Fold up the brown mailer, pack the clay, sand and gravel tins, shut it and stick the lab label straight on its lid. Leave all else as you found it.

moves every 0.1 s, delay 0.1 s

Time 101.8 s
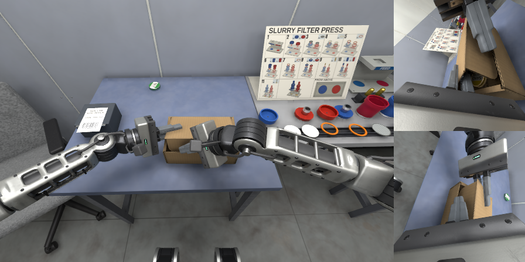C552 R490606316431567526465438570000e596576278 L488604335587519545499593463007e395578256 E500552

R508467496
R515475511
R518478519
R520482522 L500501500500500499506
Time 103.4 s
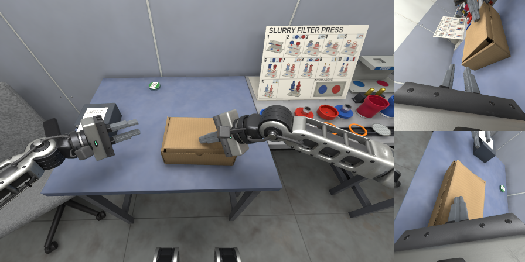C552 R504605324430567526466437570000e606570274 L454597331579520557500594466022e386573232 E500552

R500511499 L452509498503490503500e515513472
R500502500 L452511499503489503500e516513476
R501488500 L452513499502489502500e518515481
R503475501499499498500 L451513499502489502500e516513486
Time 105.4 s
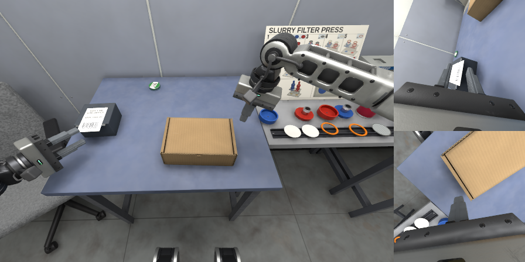C552 R537599340487599500408488537000e599548294 L409607330555521581502597474034e399584217 E500552

L497515527
L498506522500500500500
L499501513
hold
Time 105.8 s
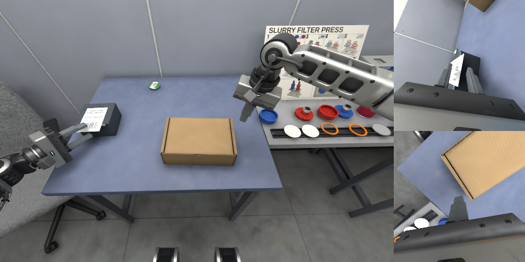C552 R537599340487599500408488537000e599548294 L409611339555520581503597475034e400587227 E500552

hold
hold
hold
L500500500500500500465
hold
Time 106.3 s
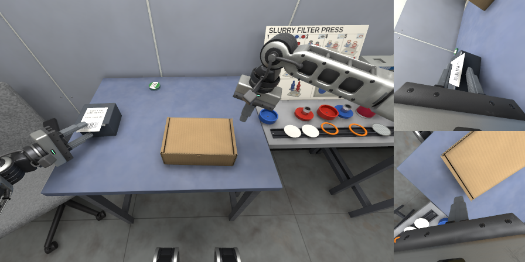C552 R537599340487599500408488537000e599548294 L409611339555520581502597475028e400587227 E500552

hold
hold
L500505499
L500503499
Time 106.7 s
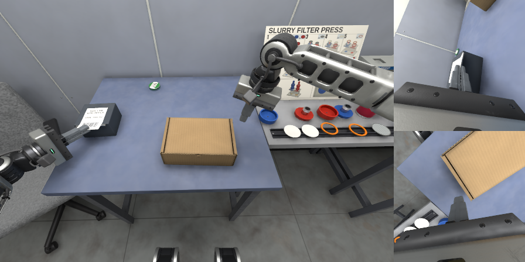C552 R537599340487599500408488537000e599548294 L408609339555519581502597476000e400587227 E500552

L500495498
L500482494
L501470490
L501467490
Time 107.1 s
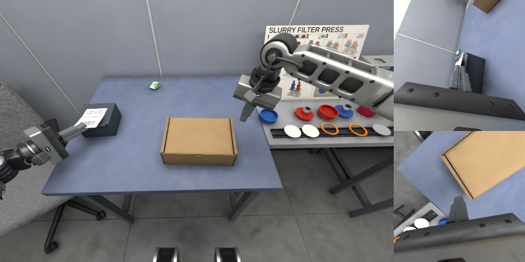C552 R537599340487599500408488537000e599548294 L409604338555520581502597475000e398585225 E500552

L501475494
hold
L500497499
hold
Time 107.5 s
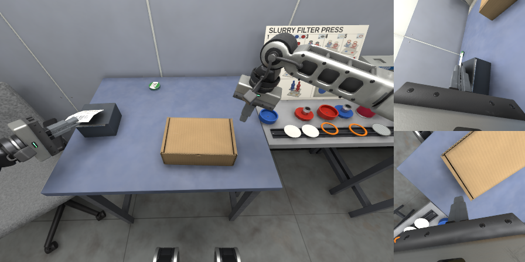C552 R537599340487599500408488537000e599548294 L409596335555520581502597475000e395581221 E500552

hold
L523500498501501500500
L546499496501502500500
L555498495502502500500
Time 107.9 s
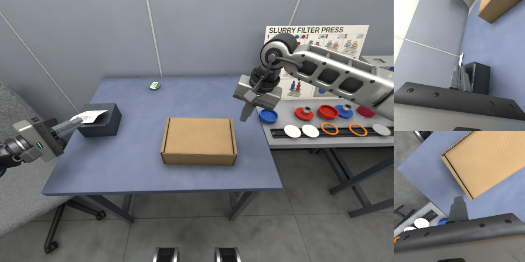C552 R537599340487599500408488537000e599548294 L419596335556519580502597475000e396582219 E500552

L554498495502502500500e503501495
L554499495502502500500e500500499
L555498494502502500500
L555498495502502500500
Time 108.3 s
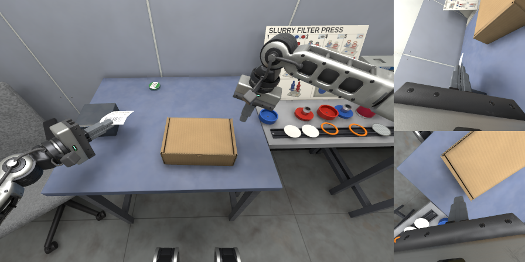C552 R537599340487599500408488537000e599548294 L442595333558517580501598478000e397582218 E500552

L554499495501502500500
L553498495502503500500e510512512
L552497494e539532500
L553499495501502500500e554538496
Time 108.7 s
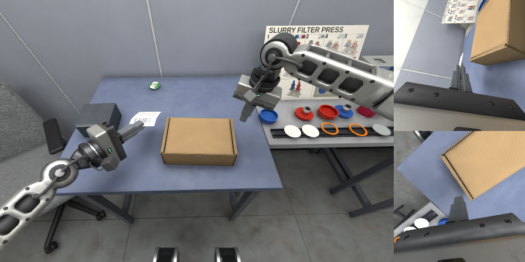C552 R537599340487599500408488537000e599548294 L466594331561515578501598481000e403588222 E500552

L553500495502502500500e555531497
L553504493e553524496
L553508491501501501500e551517494
L552514490e548511492
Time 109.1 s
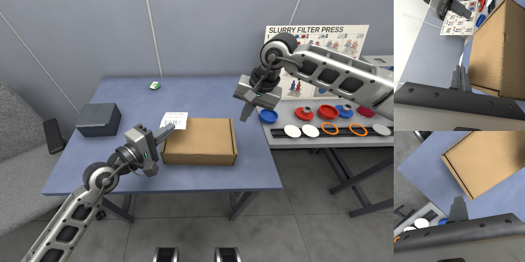C552 R537599340487599500408488537000e599548294 L489596328562513577500599483000e426599220 E500552

L548517489e542506491
L530518490e522502493
L510517493e500500497
L500517496e489499500
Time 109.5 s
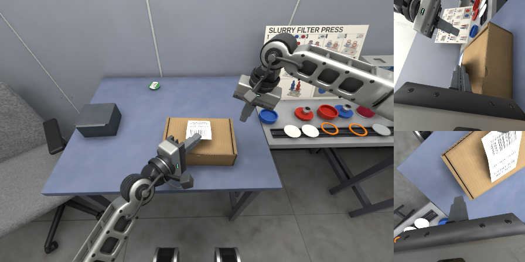C552 R537599340487599500408488537000e599548294 L502603324562513577500599483000e437601217 E500552

L499516497e488498502
L499510498e492499501
hold
hold
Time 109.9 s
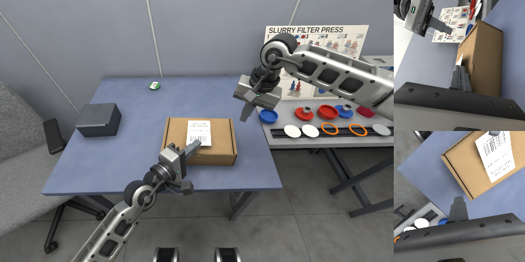C552 R537599340487599500408488537000e599548294 L502607324562513577500599483000e433600218 E500552

hold
R482501503501495498500
R465502505501490496500
R456502506501488495500 L500500500
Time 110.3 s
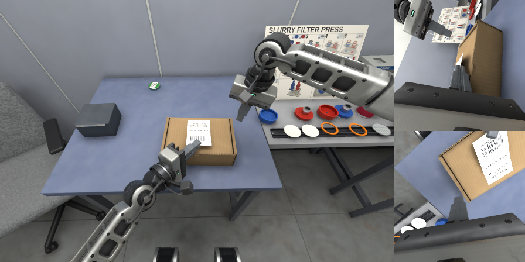C552 R530599341490599500405490530000e593548298 L502607324562513577500599483000e433600218 E500552

R458502506501488495500
R459505505501488496500
R459509505501488496500
R462515504501488496500
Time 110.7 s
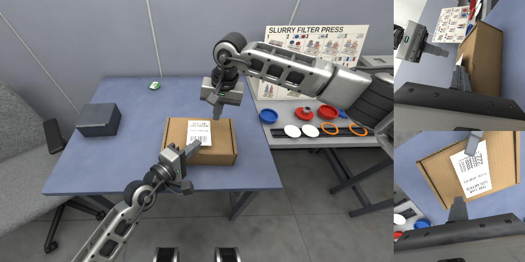C552 R512602343496600500401497512000e575548305 L502607323562513577500599483000e434600218 E500552

R468522502501489496500
R482523501500493497500
R494519500
R500511501
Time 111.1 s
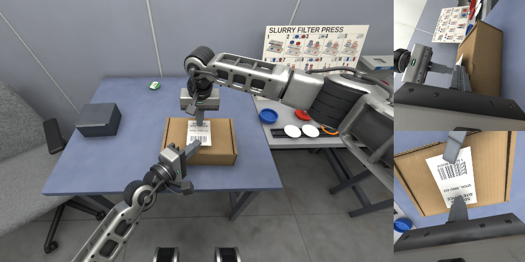C552 R503610344501600499400501501000e564551306 L502607324562513577500599483000e434600218 E500552

R500505500 L500500500500500500512
L500500500
L500498499
L498499496
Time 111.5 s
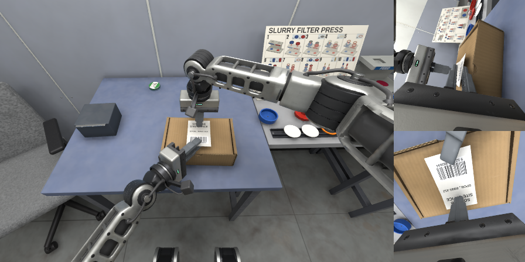C552 R503610344501600500400501501000e563551307 L502607324562513577500599483012e434600218 E500552

L494499492
L487496484
R501504500 L479492480
R501499500 L467489483
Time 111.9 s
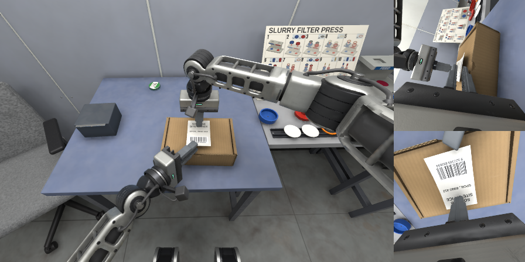C552 R503610344501600500400501501000e563551307 L497605318562514577500599483012e428597212 E500552

R501495498 L457487490
R500495486 L452486493
R499499475 L452486493
R500508481 L452486493
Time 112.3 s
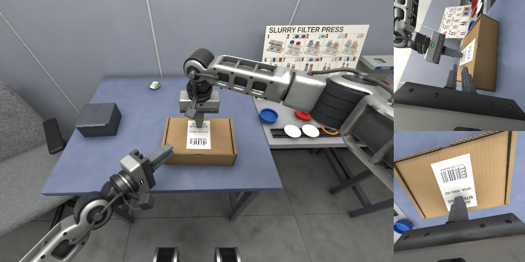C552 R503609340501600500400501501000e565550306 L480600313563514577500599483012e411590210 E500552

R500512493 L451487494500500500540
R500502500 L451488494500500500540
R500495498 L455488495500500500540e453424528
R500495486 L473492497501500500511e478454516
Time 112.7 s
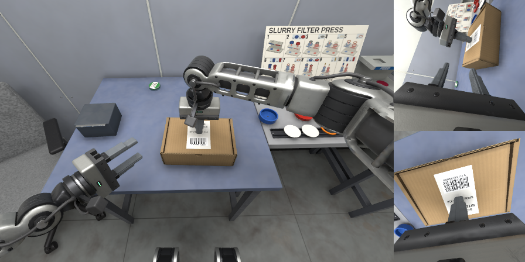C552 R503610336501600500400501502000e567551306 L457593310563514577500598482058e377554221 E500552

R500498476
R500507481 L499500500
R500512494500500500500
R500503500
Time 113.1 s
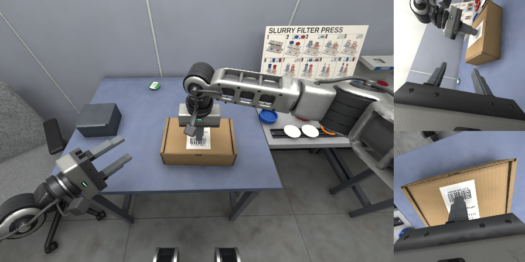C552 R503611330501600500400501502000e570553305 L455593310563513577500599483060e376551222 E500552

R500495498
R499494487
R499498477
R500508481
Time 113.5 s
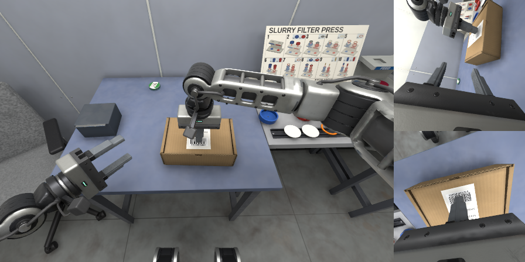C552 R503610326501600500400501501000e571552305 L455593310563513577500599483060e376551222 E500552

R500512493
R500500500
R501488500
R504469500
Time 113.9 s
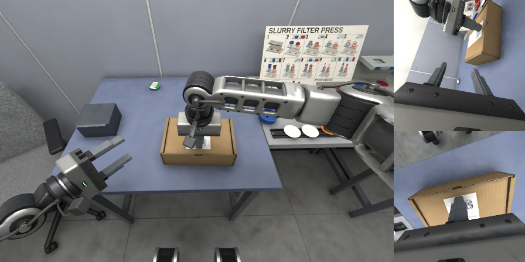C552 R503609323501600500400501502000e572553304 L455593310563513577500599483060e376551222 E500552

R510456499500500500540
R526462498500500500540
R541475498500500500540
R549483497500500500521e544494484
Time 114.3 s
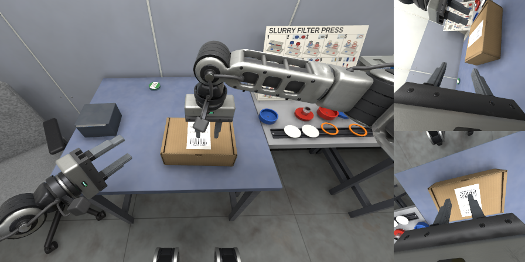C552 R513594322501600500400501502050e583545304 L455593310563513577500599483060e376551222 E500552

R551486496
R552488496
R548488496
R529493497
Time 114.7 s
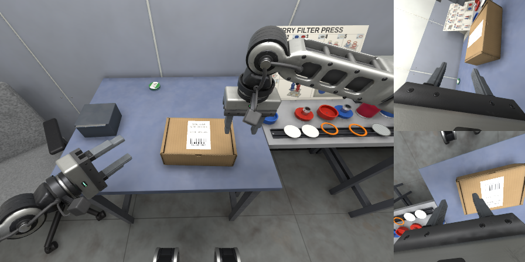C552 R533589321500600501400500502060e597544297 L455593310563513577500599483060e376551222 E500552

R510497499
hold
hold
hold
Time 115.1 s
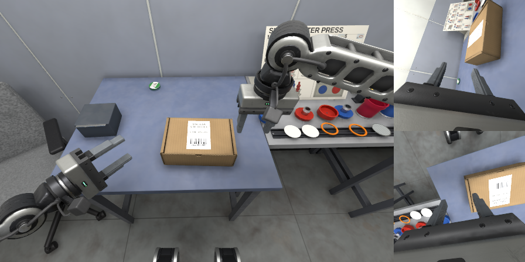C552 R538588320500600500400500501060e603542293 L455593310563513577500599483060e376551222 E500552

hold
hold
hold
hold
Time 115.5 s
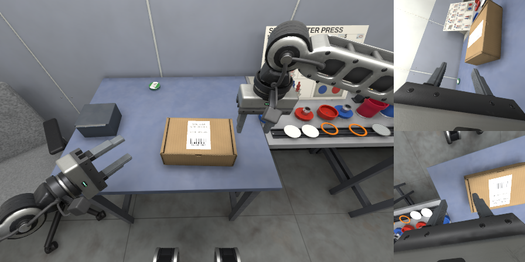C552 R538588320501600500400501502060e603542293 L455593310563513577500599483060e376551222 E500552

hold
hold
hold
hold
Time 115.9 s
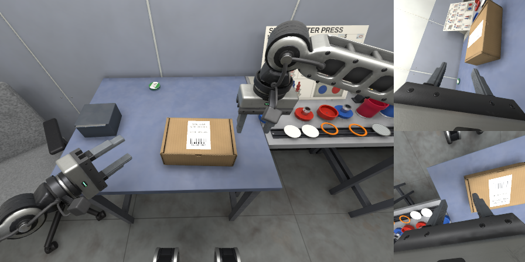C552 R538588320501600500400501502060e603542293 L455593310563513577500599483060e376551222 E500552

done
